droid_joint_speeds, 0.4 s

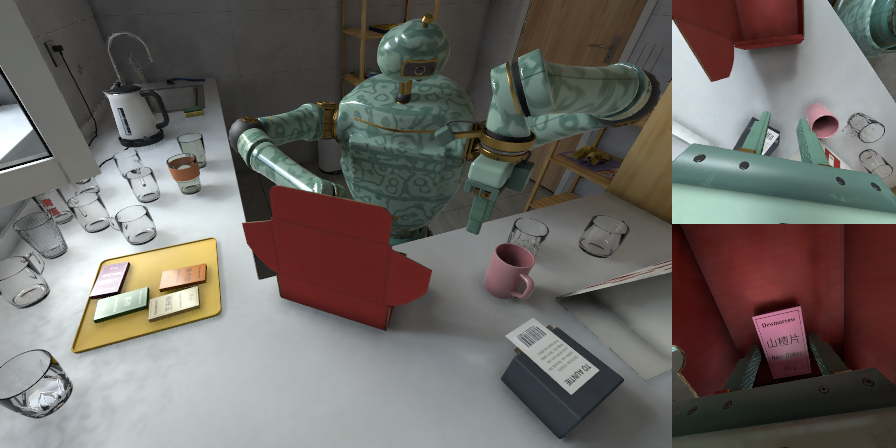R joints 120 17 -103 87 -109 98 -54, 571 -51 821, -1 0 -100, 100 4 -1, 68. L joints 156 37 -116 87 -95 120 -104, 549 227 1045, 0 0 -100, -95 30 1, 38. Torso joints 141. Base. Camera 1037 170 1369, -73 -31 -61, -38 92 -1

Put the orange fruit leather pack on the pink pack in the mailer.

[0.47, 0.22, 0.01, 0.08, 0.18, 0.38, -0.48, 0.38, 0.00, 0.00, 0.00, 0.00, 0.00, 0.00, 0.00, 0.66, 0.000, 0.000, 0.000, 0.000]
